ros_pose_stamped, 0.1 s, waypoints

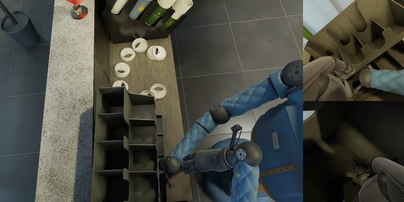R 656 0 21, 6 0 -100, 100 -5 6, 96, tips 17 -14 121, 29 106 124, 6 107 124, -18 107 121. L 432 4 349, 0 0 -100, -100 0 0, 96, tips 17 13 122, 29 -106 123, 6 -107 125, -18 -107 121. Camera 562 108 1230, 4 -38 -93, -99 8 -7
right_pose: {position: {x: 0.6563, y: -0.0001, z: 0.0213}, orientation: {x: 0.724, y: 0.689, z: 0.021, w: 0.020}}
right_gripper: {position: 0.0960}
right_thumb: {thumb_x: 0.0167, thumb_y: -0.0143, thumb_z: 0.1212}
right_index: {index_x: 0.0290, index_y: 0.1058, index_z: 0.1235}
right_middle: {middle_x: 0.0056, middle_y: 0.1067, middle_z: 0.1243}
right_ring: {ring_x: -0.0180, ring_y: 0.1071, ring_z: 0.1213}
left_pose: {position: {x: 0.4322, y: 0.0037, z: 0.3489}, orientation: {x: 0.707, y: -0.707, z: -0.001, w: 0.001}}
left_gripper: {position: 0.0960}
left_thumb: {thumb_x: 0.0168, thumb_y: 0.0126, thumb_z: 0.1220}
left_index: {index_x: 0.0291, index_y: -0.1060, index_z: 0.1235}
left_middle: {middle_x: 0.0056, middle_y: -0.1069, middle_z: 0.1246}
left_ring: {ring_x: -0.0180, ring_y: -0.1070, ring_z: 0.1210}

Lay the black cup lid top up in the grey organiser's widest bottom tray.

right_pose: {position: {x: 0.6559, y: -0.0008, z: 0.0246}, orientation: {x: 0.723, y: 0.689, z: 0.033, w: 0.033}}
right_thumb: {thumb_x: 0.0166, thumb_y: -0.0136, thumb_z: 0.1213}
right_index: {index_x: 0.0295, index_y: 0.1050, index_z: 0.1240}
right_middle: {middle_x: 0.0056, middle_y: 0.1069, middle_z: 0.1243}
right_ring: {ring_x: -0.0184, ring_y: 0.1071, ring_z: 0.1214}
left_pose: {position: {x: 0.4317, y: 0.0026, z: 0.3490}, orientation: {x: 0.707, y: -0.707, z: 0.000, w: 0.000}}
